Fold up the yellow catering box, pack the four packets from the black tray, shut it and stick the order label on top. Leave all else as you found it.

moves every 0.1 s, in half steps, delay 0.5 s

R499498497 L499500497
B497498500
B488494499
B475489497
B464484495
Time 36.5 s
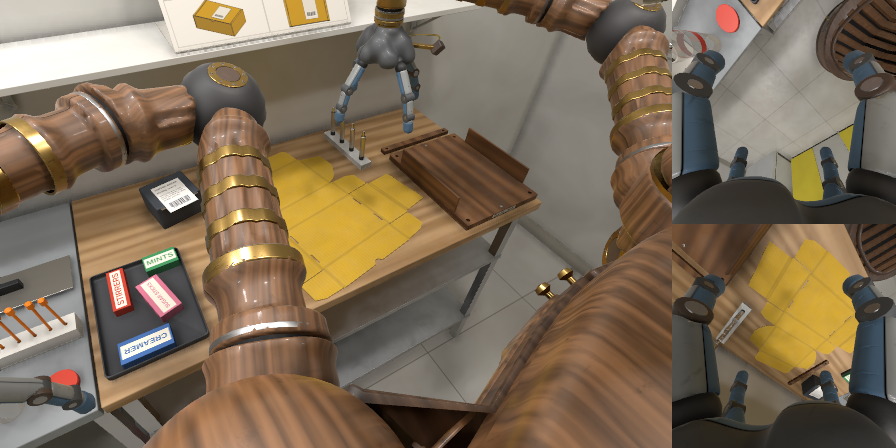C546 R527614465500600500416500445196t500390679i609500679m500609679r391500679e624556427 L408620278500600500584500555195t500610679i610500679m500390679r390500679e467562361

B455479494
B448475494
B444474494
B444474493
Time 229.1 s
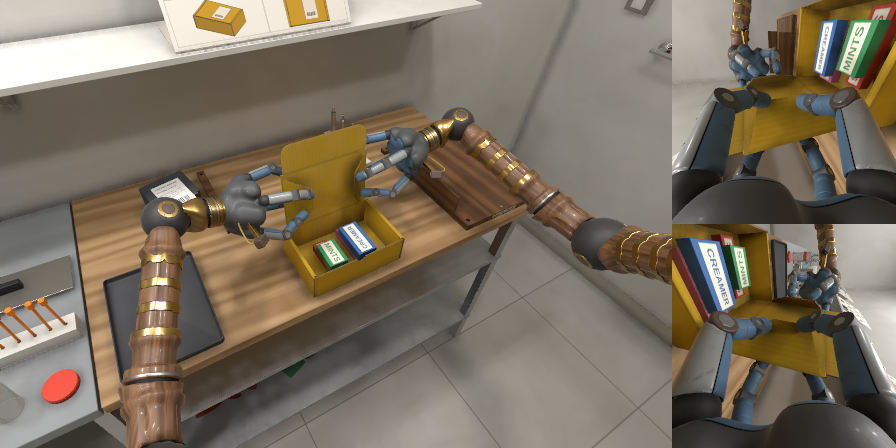C546 R517646436415527455450432554056t500462679i540499679m500538679r462500679e642646387 L482646414578528556525567431056t500538679i540501680m499462679r462500679e451646275

R500496496i499502500
R502496497 L502496497
Ri499501499 Li498498499m502502499
Ri499501499
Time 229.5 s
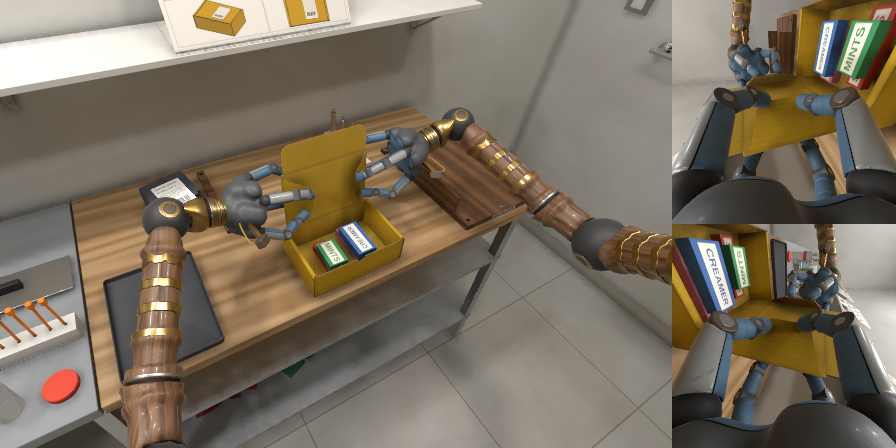C546 R517646436415527455450432554056t500462679i539500679m500538679r462500679e642646387 L482646414578528556525567431056t500538679i540500679m499462679r462500679e452646275

Ri498501499
Rt500506500i499501500r504500500 Lt500495500i494499500m501501500r505500500
R500498500i499500500 L498498499i495500500
Rt500506500r504500500 Lt500495500i494500500r505500500
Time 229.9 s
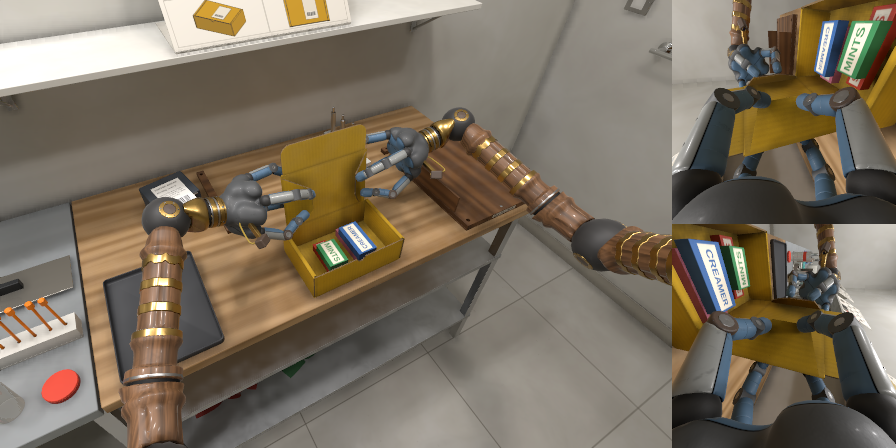C546 R517646435415527455450432554056t500462679i539500679m500538679r462500679e642646387 L482646414578528556525567431056t500538679i539500679m499462679r462500679e451646275

R498498499t500506500r505500500 L500498500t500494500i493500499r499500500
R498498499t500506500r501500500 L500500500t500495500i493500499
R499498502t500506500r499500500 L499500502t500494500i498500499m501500500
Rt500507496i489501495m500490496r511500495 Lt500494500
R498498499t500514492i477500490m500478491r523500489 L500498500t500494500
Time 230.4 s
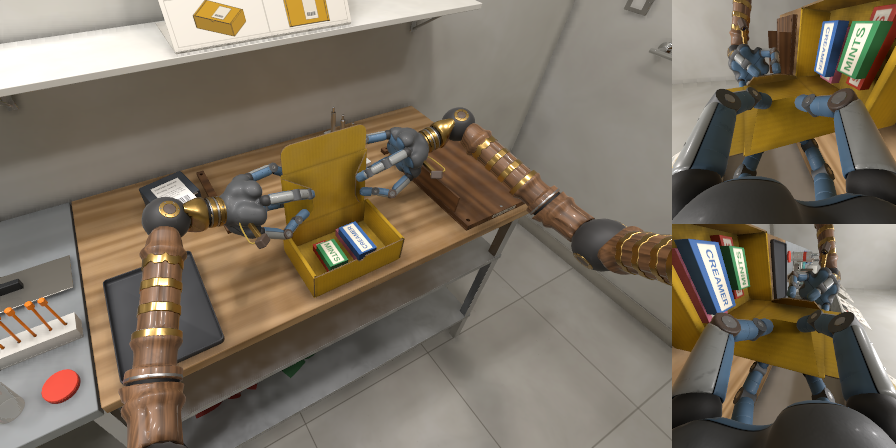C546 R517646436415527455450432554051t500467679i539499679m500538679r465500679e642646387 L482645414578528556525568431052t500533679i536500680m499462679r465500679e451646275

R500498500t500520488i466500483m501467484r534500482 L500498500t500497498i492499497m501507498r506500498
R502498501500500500500t500518489i468500483m501475487r527498485 L497498501t500490494i478498490m500520492r519501492
R503498502t500515492i476499487m502485493r518497491 L496496500t500483489i466497483m500530486r530501485
Ri492502496m502494498r509496496 Lt500482489i462498479m501530484r532501483
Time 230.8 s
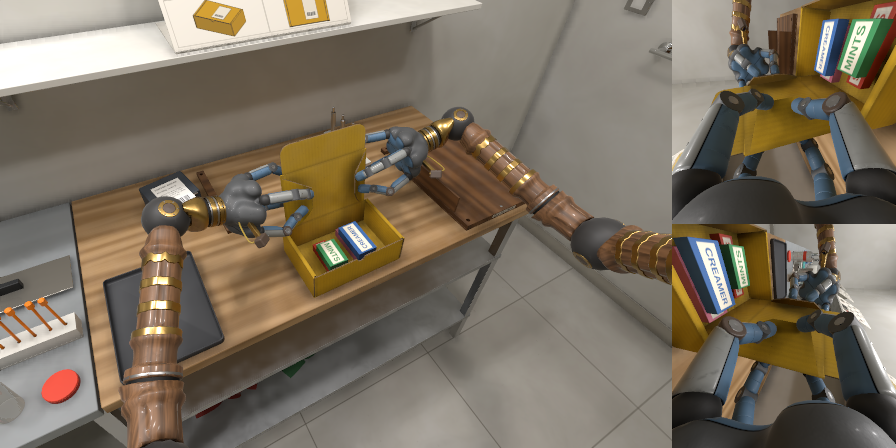C546 R517646436415527455450432554045t500473680i538500679m499538679r466500679e642645387 L482646415578528556525568431045t500526679i535501680m499462679r463500679e451646275

R504498505r509494496 L495496497m502523487r526503486
R505498508t500507496i493504497m501494497r509492495 L492496498t500488494i469502481m503513494r516504492
Ri493504496r510492494 Li492495497m502510496r511504495
Ri492505496r510491494 Lt500491495i494494498m502510495r511505494
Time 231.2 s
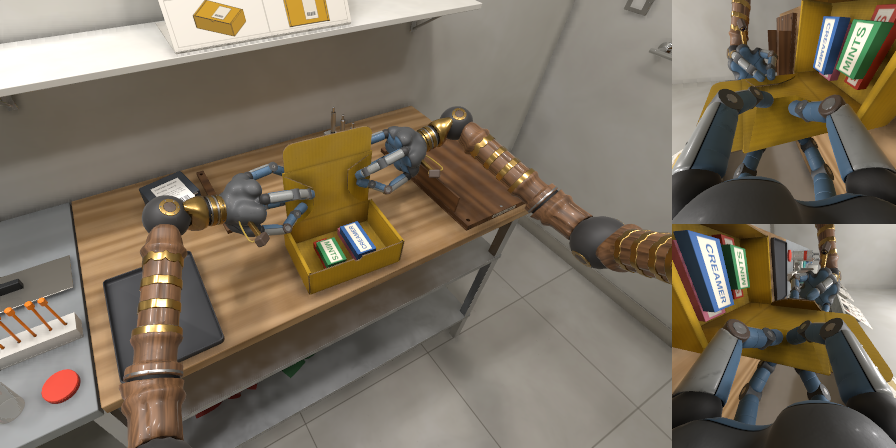C546 R516646436415527455450433554011t500486672i514497668m499516669r486503670e641645388 L482646416578528555525568431029t500520676i535501680m498471676r470497677e451645276

R506496501i492505495 Li487497492r511505494
Rr510490494
Rm502494497r510490493
Ri491506494m502495497r510489493
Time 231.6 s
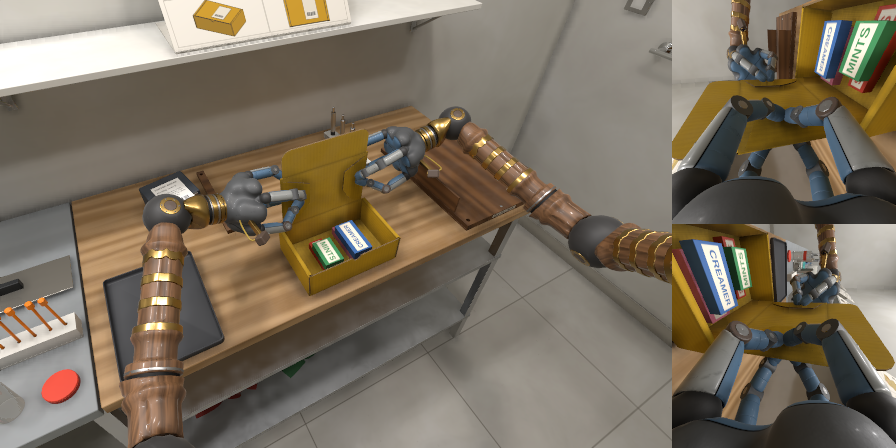C546 R515646437415527455450432554008t500488672i513497669m499515671r486503672e640644388 L482646416578528555525567431008t500512673i513503670m498484671r483496671e451645277

hold
Rr510488493
Ri490506493m501495498
Ri490507493r510487493 L497498493t500495497i493498496m501506497r506503497
Rm501496498 L498498492t500499500i499500500m500501500r501500500
Ri490507492r510486493 L496498491t500501500i501500500m500499500r499500500
Ri489508492 L497498489t500502500i502500500m500499500r499500500
Rm502497498r510485493 L500498488t500502499i502500499m501498499r498501499e495496497
Ri489508492 L502498489t500502499i502500499m501498499r498501499
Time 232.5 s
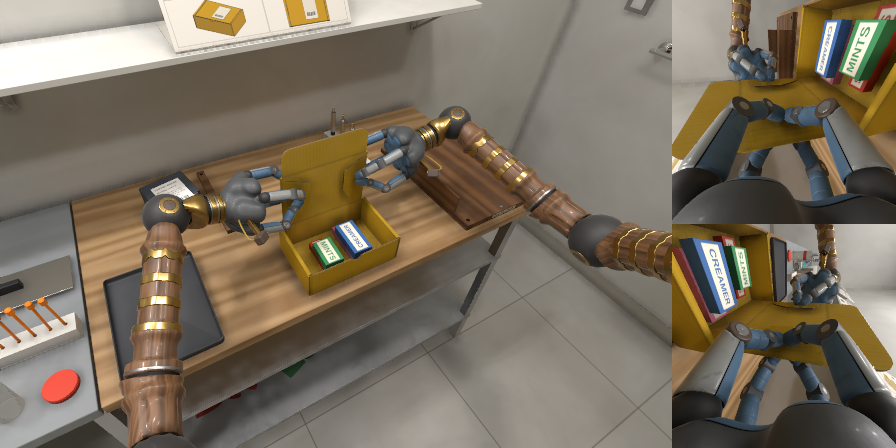C546 R515646437415527455450432554008t500487672i513497669m499515671r486503672e640644388 L482646416579528555525568431009t500512673i513503671m497484671r483496672e451645277

L494496487t500515502i513499503m503488502r488503502
Rr510485492 L482496483t500520503i525498506m504477505r476505505
Ri489508491r510484492 L469498477t500525505i530496507m505472506r471506506
L461498472t500515503i528496505m504474504r481504504
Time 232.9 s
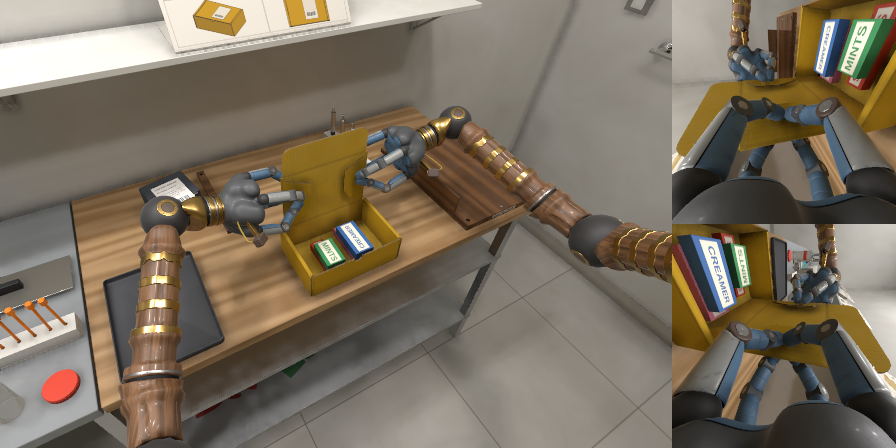C546 R516646437415527455450432554008t500487672i513497669m498515671r486502672e641644388 L481646414578528556525567431016t500515673i516503671m496480673r480495673e451645275

Rt499507496m504498499 L453498465499498502500t500507502i521497503m501490502r495501502
L444498457497494505500i503499501m499503500r504499500e481492470
L447496459493490508500t500500501i493501500m499509500r506499500e478490463
L466492468492488509500i489501499m499509500
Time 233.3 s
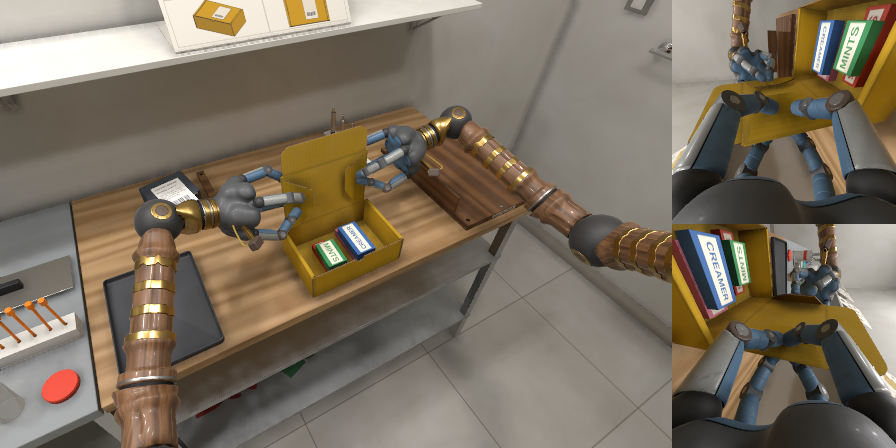C546 R516646437415527455450432554009t500487672i512498668m497515671r486501672e641644388 L477646411578528556525568431054t500534676i536502677m500460677r460499677e450645273

L487482478491484511500
Rt499507496i488508491m505498499 L503466483488480512500i496500500
L509448485487476511500
L510434483487472511500
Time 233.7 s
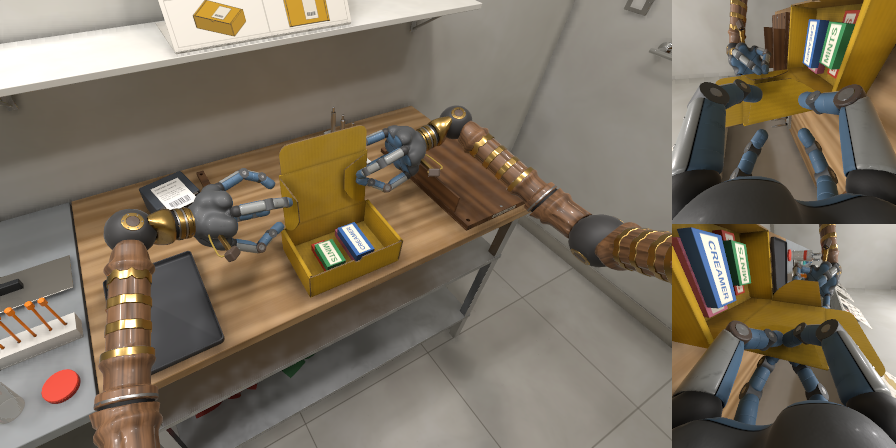C546 R516646437415527455450432554009t500487673i512498668m497515671r485501672e641645388 L466646403575532559527567430069t500541678i550499679m500453679r456500678e447645265

L511428481486470512500e468464476
L512424484486470512500e462454486
Rt499507495i488508490m505499499 L511428486487470511500e462450498
Rt499507496m506499500 L511438490488470509500e465450507
